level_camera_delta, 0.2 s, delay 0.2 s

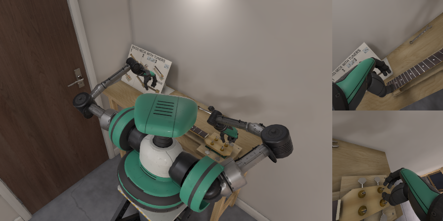R 331 935 831, -1 100 0, 99 1 16, 17, tips 15 31 124, 24 63 125, 6 63 125, -10 42 59, -22 41 54. L -101 809 1164, -1 100 -1, -68 -1 -73, 33, tips 15 -23 124, 23 -71 125, 6 -71 125, -10 -40 66, -21 -39 60. Base. Camera 1890, 0 65 76, 100 0 0

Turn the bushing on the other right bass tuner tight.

R492499490502391500501t500500500i499500500m501501500r500499505l500499504 L500500500500500500501t500500500i500500499m500500500r500500500l500500500 B500500500
